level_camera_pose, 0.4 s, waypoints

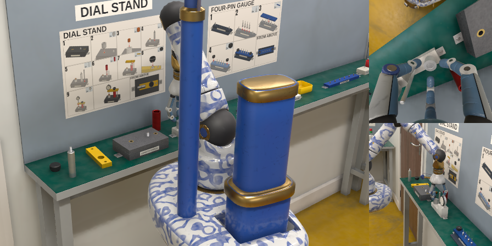R 4 825 1838, -1 100 -1, -94 0 35, 43, tips 0 -30 147, 25 15 147, -25 15 147. Base. Camera 895, 1 42 91, 100 -2 0
R501706710499600499406500535043t500500500i500500500m500500500 B500500500

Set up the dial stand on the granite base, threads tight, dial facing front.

R501711710499600499406500535044i501501500m499501500
